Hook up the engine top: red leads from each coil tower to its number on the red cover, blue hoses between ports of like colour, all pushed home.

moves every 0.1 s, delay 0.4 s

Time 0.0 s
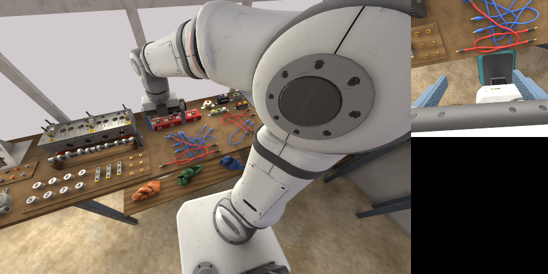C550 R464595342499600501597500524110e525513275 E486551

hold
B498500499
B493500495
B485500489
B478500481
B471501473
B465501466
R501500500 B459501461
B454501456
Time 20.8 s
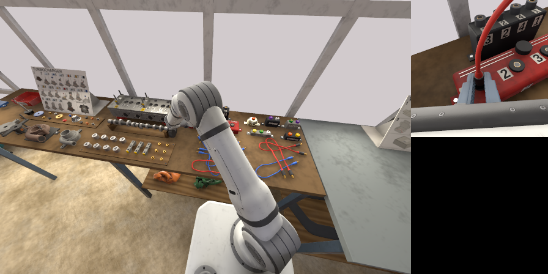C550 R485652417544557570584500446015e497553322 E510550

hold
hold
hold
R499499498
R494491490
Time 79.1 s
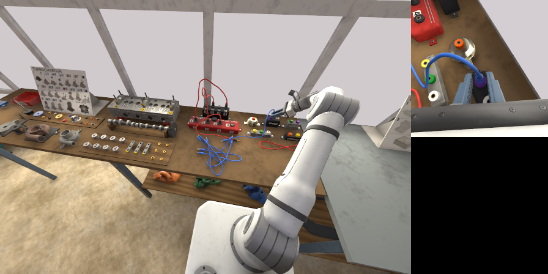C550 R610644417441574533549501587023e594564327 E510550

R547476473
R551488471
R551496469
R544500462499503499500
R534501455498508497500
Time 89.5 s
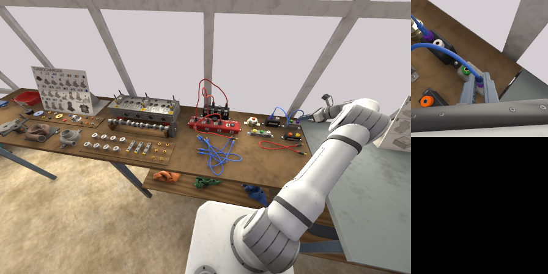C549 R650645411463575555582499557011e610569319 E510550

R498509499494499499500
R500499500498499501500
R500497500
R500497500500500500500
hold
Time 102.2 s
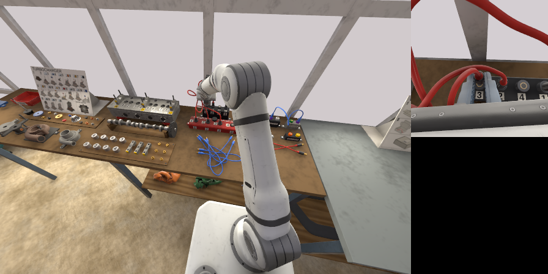C549 R503632441503574567600500495015e523542325 E510550

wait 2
R499504499502500500500
R498508498503500501500
R498510498
R499510499
R500510500
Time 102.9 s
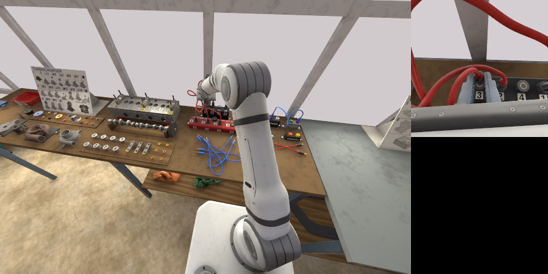C549 R503633441503574567600500495015e523542325 E510550

R500510499
R500511499
hold
hold
R500509497
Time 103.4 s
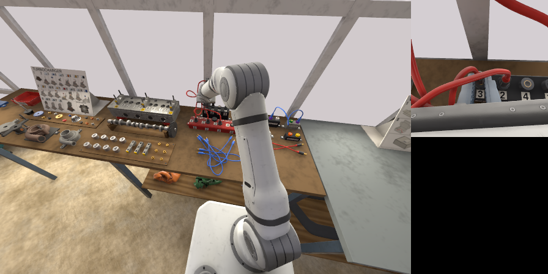C549 R502636441502572570600501495015e523543326 E510550

R501508496
R502507497
R503507499
R501507500
R499505500499501499500
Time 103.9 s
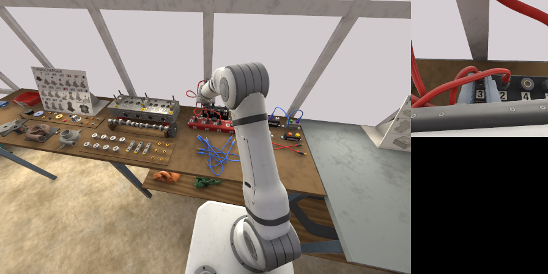C549 R502636440502571570600501495015e523543325 E510550

R498505499
R497505498
R499508498498500500500
R500511498497500501500
R500518498495500501500
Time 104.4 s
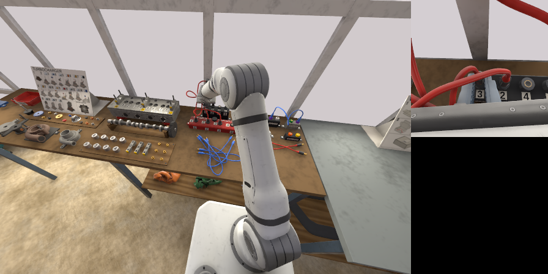C549 R502637441503571570600501495015e522543326 E510550

R501524497493500500500
R501523496492500499500
R501523497492500500500
R501523497496500499500
R501523496502501499500
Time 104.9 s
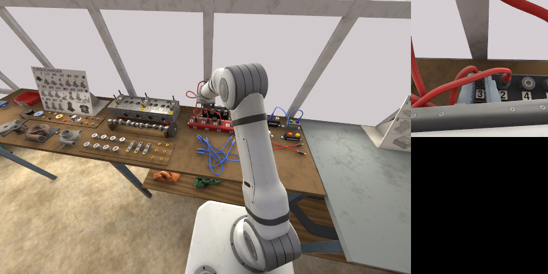C549 R502638441503573569600501495015e522544327 E510550

R502522497500501499500
R501522497493500500500
R500514498494500500500
R500501500499500499500
R499497500501500499500
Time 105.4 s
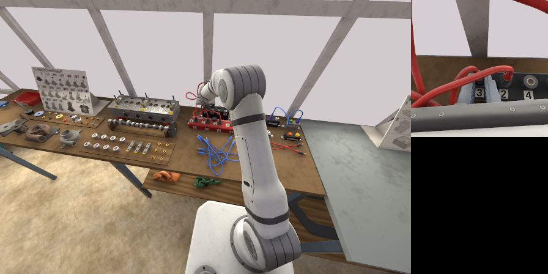C549 R502640441503571570600501495015e522545328 E510550

R499496500
hold
hold
R500496500501500500512
hold
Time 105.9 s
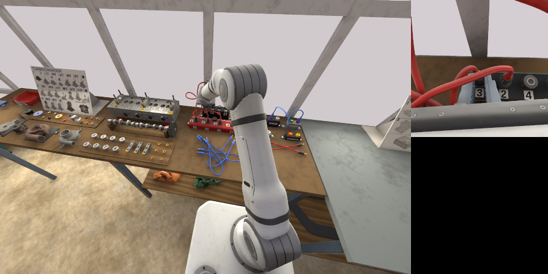C550 R502640440503573568600501495015e522544326 E510550

R500497500
hold
R499496497
R500483486
R505471476500500500503
R520467472
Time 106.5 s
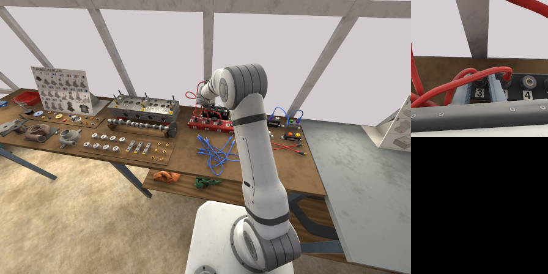C549 R502639440503572569600501495027e523544326 E510550

R538472475
R553485482
R558497484
R556501477
R548499465499499498500
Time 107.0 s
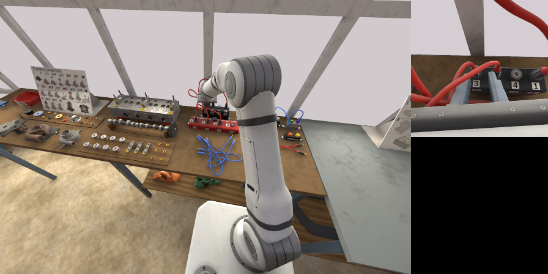C549 R511626430503572569600501495030e529532314 E510550

R532499451497497493500
R519501443495493486500
R515501440492489478500
R523501445489488474500
R541502459487491473500
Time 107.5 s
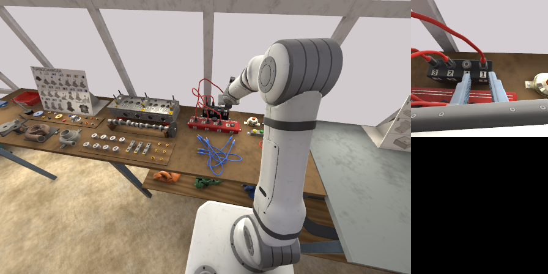C550 R537625413504573568600497497030e540524301 E510550

R557502472486494474500
R564501479484496475500
R566500480483497476500
R565500480481497478500
R565499481479498480500
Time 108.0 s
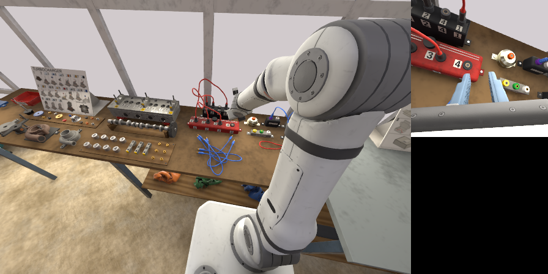C549 R551625390524578557590460517030e542517287 E510550

R565499481477498481500
R564501480476498483500
R563507480473498486500
R559515480470498489500
R551530483466496492500
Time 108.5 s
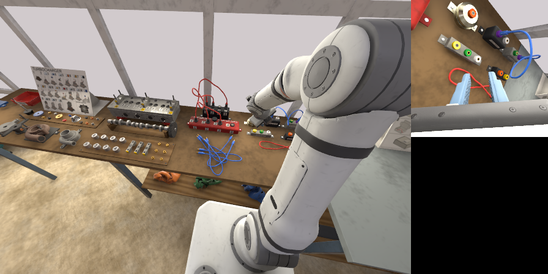C549 R590625378555578530565437544030e548519291 E510550

R543542484464494495500
R537548485462493499500
R533547486465494501500
R526541489474496502500
R517531492484497501500
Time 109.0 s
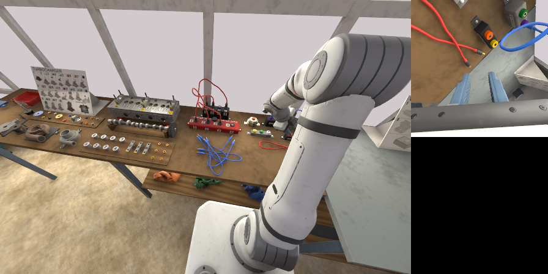C549 R617635369567574496551458575030e560529309 E510550

R508515495492498501500
R502504498
hold
hold
R509509496501500500494
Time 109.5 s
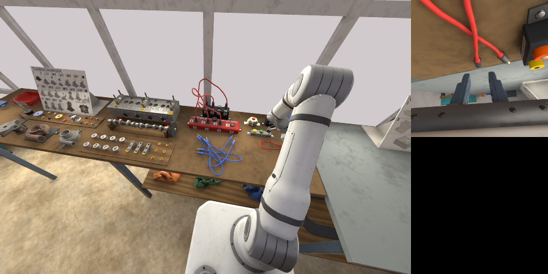C550 R631656362568566467544500590030e570546326 E510550

R518518491
R519522491
R514520494501500500500
R507512496
R503505498500500500476
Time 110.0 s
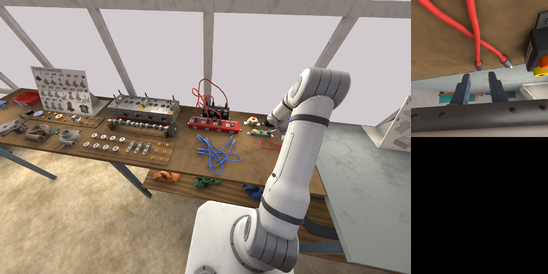C549 R634659361568566467544500590026e573548327 E510550

hold
hold
hold
R501501499500500501500
R500488499502500504500
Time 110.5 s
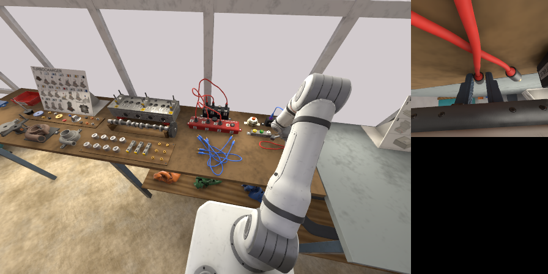C549 R639665359568566467544499590016e577551328 E510550

R497473500504501509500
R490462503509501518500
R482461507513501526500
R473465513514501530500
R465472518515501531500
R457483523516501531500
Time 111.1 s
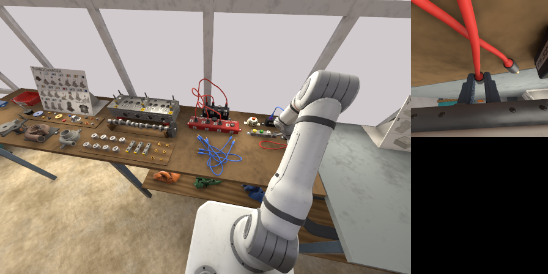C550 R638658359561574470545500590015e575542319 E510550

R452492525516501531500
R449497526515500531500
R448499527516500532500
R448498526516501532500
R449497526516501531500
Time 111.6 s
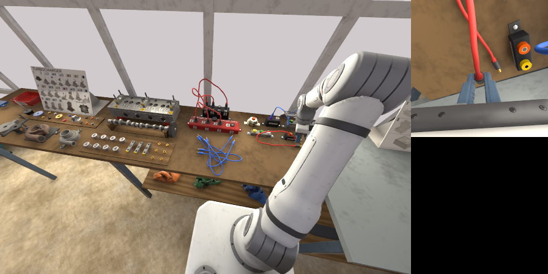C549 R620643368513599494546499589015e574531306 E510550

R449496526516501531500
R449496526515501529500
R448496526510501519500
R445498527
R443500527
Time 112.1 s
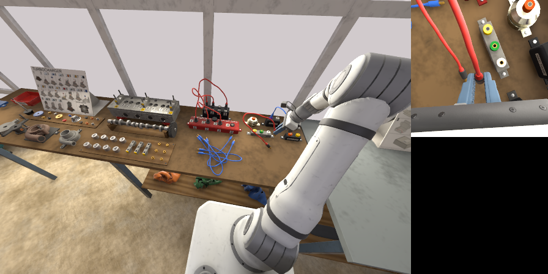C549 R593642382459589522547500588015e577534308 E510550

R445501527
R447502526
R449504525
R460508520
R473511513
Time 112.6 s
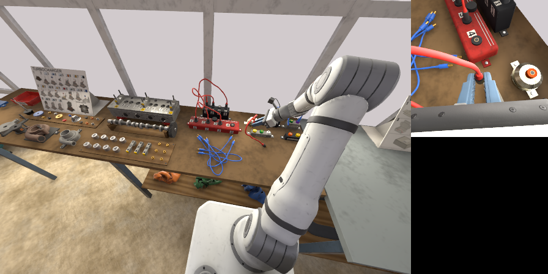C550 R565641396442575532548500588015e569536315 E510550

R487508507
R495502502
hold
hold
hold
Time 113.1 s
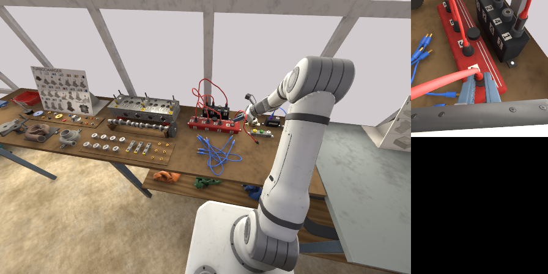C550 R544645407441574532548500588015e561539321 E510550

hold
hold
hold
hold
hold
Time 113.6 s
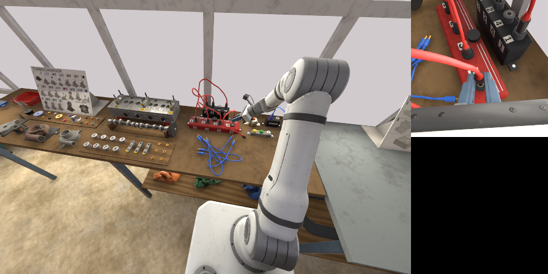C550 R543645407441574532548500588015e561539321 E510550

hold
hold
R500501500
R501504499499500500500
R502507498
